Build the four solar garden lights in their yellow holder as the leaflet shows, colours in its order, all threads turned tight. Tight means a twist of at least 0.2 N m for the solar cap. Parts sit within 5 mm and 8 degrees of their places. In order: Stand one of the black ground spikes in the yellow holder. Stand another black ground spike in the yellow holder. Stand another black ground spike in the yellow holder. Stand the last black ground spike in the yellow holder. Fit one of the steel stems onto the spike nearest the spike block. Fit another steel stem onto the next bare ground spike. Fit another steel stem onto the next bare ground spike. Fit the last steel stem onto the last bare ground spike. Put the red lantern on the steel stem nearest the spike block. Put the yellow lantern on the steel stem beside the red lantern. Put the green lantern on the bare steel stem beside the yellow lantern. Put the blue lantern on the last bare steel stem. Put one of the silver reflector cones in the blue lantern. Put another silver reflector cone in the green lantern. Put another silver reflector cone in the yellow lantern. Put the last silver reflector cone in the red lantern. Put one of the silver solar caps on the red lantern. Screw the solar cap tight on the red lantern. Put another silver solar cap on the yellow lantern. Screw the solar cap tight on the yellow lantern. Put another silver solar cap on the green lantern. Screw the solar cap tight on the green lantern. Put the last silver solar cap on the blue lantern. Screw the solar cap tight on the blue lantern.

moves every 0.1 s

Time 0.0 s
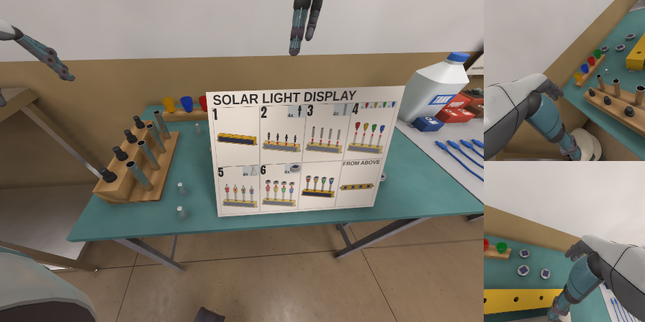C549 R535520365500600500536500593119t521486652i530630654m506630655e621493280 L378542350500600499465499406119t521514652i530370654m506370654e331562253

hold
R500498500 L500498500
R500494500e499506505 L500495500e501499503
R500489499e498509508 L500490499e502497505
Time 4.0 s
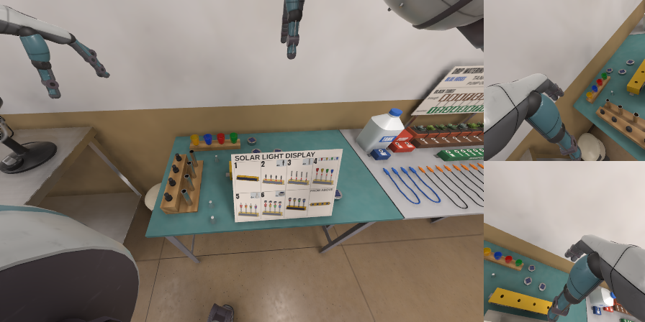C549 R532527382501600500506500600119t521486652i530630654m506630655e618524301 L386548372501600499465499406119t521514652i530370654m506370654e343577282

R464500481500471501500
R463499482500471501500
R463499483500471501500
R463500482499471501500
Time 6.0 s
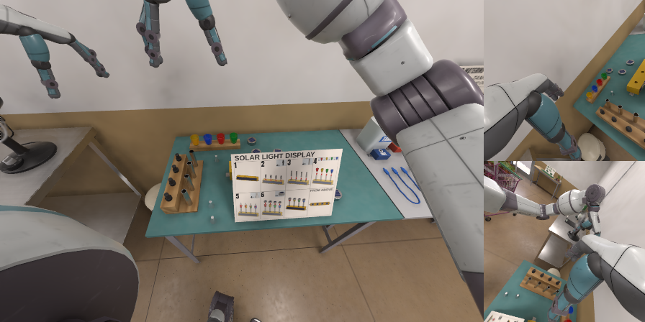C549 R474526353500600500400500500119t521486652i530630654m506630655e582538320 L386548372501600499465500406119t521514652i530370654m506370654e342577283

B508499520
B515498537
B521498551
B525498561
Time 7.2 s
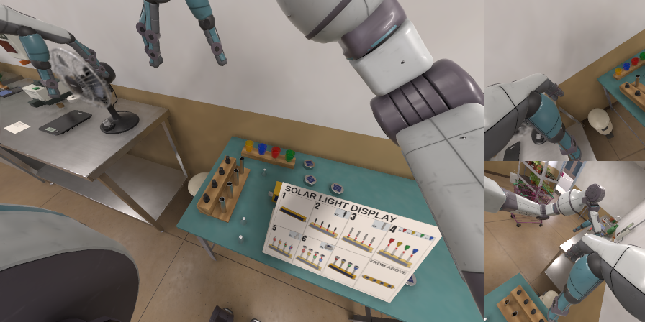C549 R474527353500600500400500500119t521486652i530630654m506630655e582537319 L386548372501600499465500406119t521514652i530370654m506370654e343577282

hold
hold
hold
hold
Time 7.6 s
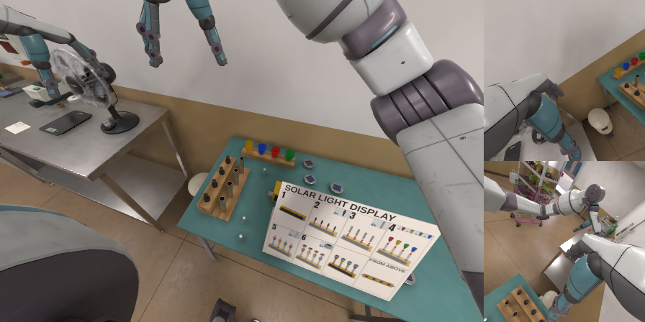C548 R474526353500600500400500500119t521486652i530630654m506630655e582538320 L386548372501600499465500406119t521514652i530370654m506370654e343577282

hold
Re508487497
Re517473493
Re520466491
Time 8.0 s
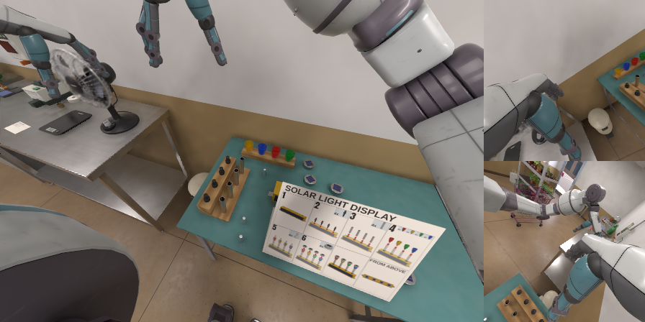C549 R474526353500600500400500500119t521486652i530630654m506630655e586532319 L387548372501600499465500406119t521514652i530370654m506370654e343577282

Re519466490
Re517466489
Re515465488
Re512465488
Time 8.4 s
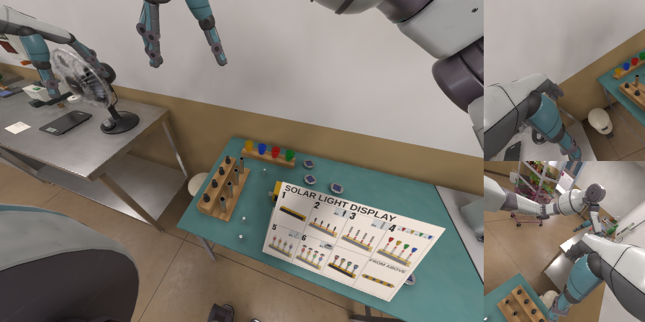C549 R474527353500600500400500499119t521486652i530630654m506630655e593517314 L386548372501600499465500406119t521514652i530370654m506370654e343577282

Re510465487
Re509465486
Re506465486
Re504469487
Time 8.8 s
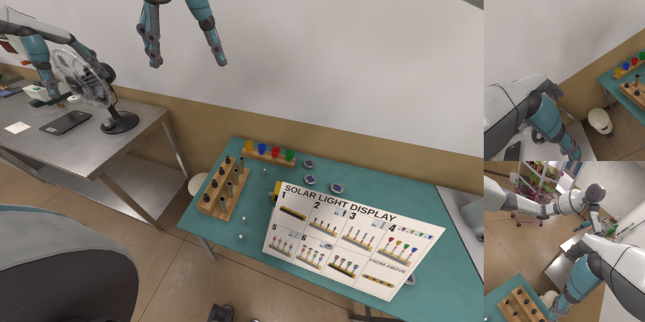C549 R473526353500600500400500500119t521486652i530630654m506630655e596502308 L386548372501600499465500406119t521514652i530370654m506370654e343577282

hold
hold
hold
R500500501
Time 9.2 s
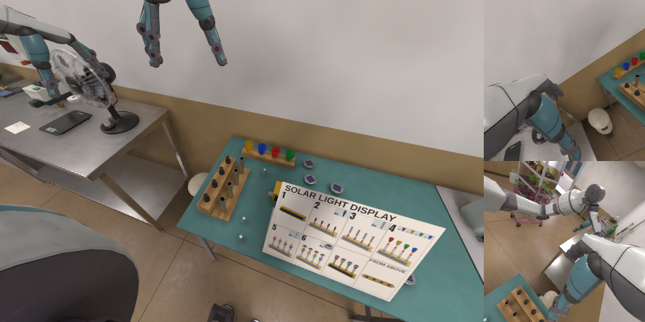C549 R474526353500600500400500500119t521486652i530630654m506630655e597497306 L386548372501600499465500406119t521514652i530370654m506370654e343577282

hold
hold
hold
Ri502500500m501500500
Ri503500500m502500500
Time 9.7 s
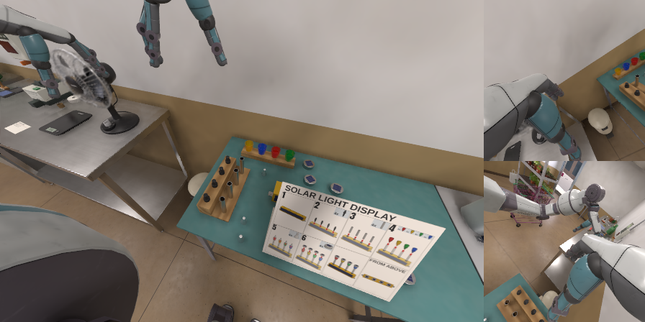C549 R474526353500600500400500500119t521486652i530630654m506630655e597498307 L386548372501600499465500406119t521514652i530370654m506370654e343577282

Ri503500500m503500500
hold
hold
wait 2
R500515501t500501500i500496501m500499500e503504500
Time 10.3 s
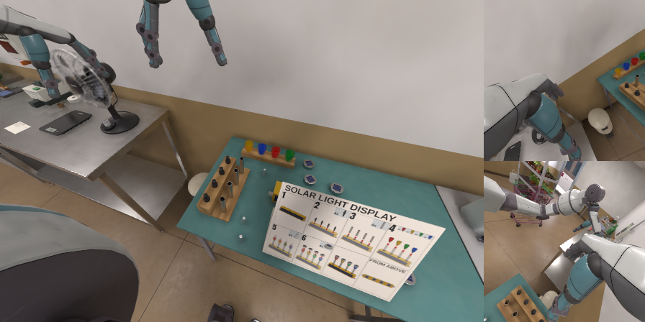C549 R474526353500600500400500500119t521486652i533629654m509630655e597498307 L386548372501600499465500406119t521514652i530370654m506370654e343577282

R500531502t500504501i500492501m500495500e506513502
R501544501t500507501i500490501m500492500e507520504
R501549501t500510501i501490500m500490500e507523505
R500551500t500511501i501490500m500489500e508524504
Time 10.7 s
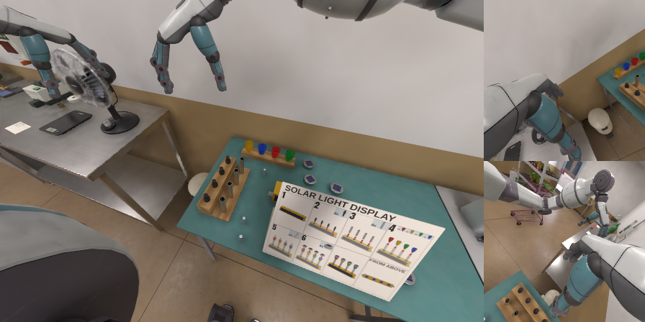C549 R474543353500600500400500500106t522494653i533618655m509623654e599505308 L386548372501600499465500406119t521514652i530370654m506370654e343577282

R500553500t500511500i500490500m500489500e506526505
R500551499t500511500i500490500m500489500e505524504
R500552499t500511500i500489500m500489500e504525504
R500553500t500511500i500489500m500489500e503526504
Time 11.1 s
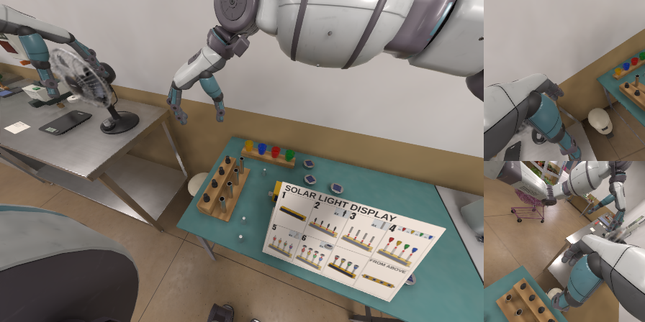C549 R474566353500600500400500500079t522507653i534605655m509609654e601515310 L386548372501600499465500406119t521514652i530370654m506370654e343577282

R500553500t500510500i500489500m500489500e502526504
R500553500t500509500i500489500m500489500e501528504
R500552500t500509500i500489500m500489500e501527503
R500552499t500509500i500489500m500489500e500526503
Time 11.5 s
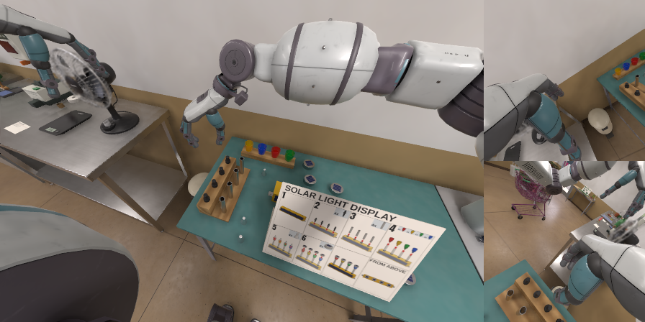C549 R474589354500600500400500500053t522519653i534591655m509595655e602527311 L386548372501600499465500406119t521514652i530370654m506370654e343577282

R500552499t500510500i500494500m500489500e499527503
R500552500t500510500i500496500m500495500e498528502
R500551500500499500500t500500499m500499500e497527501
R501552500t500506499i500495499m500496499e497528501
